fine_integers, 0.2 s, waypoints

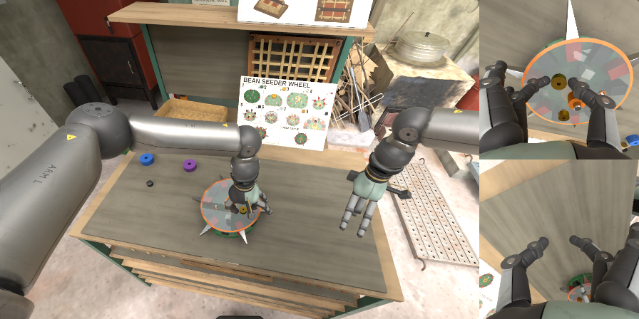R 477 -358 140, -1 0 -100, -90 43 1, 34, tips 0 -27 145, 23 102 129, 0 25 147, -23 101 131. L 490 -12 82, 1 1 -100, -15 99 1, 28, tips 0 24 145, 23 -85 141, 0 -22 146, -23 -85 142. Base. Head 0 48. Camera 134 -2 732, 67 0 -75, 0 -100 0
47728,-35832,14030,16797,-26509,-111,3365,0,-2655,14478,2303,10236,12907,0,2480,14681,-2303,10082,13083,48980,-1250,8198,-2349,31255,138,2820,0,2369,14474,2303,-8465,14146,0,-2221,14624,-2303,-8455,14193,0,0,0,12,8373

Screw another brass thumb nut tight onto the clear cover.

47737,-35831,14034,16793,-26505,-104,3384,0,-2698,14488,2303,10324,12941,0,2510,14614,-2303,10315,12855,48991,-1268,8117,-10084,29624,39,2796,0,2269,14474,2303,-10265,12946,0,-2221,14724,-2303,-10255,12893,-1,14,1,14,8376
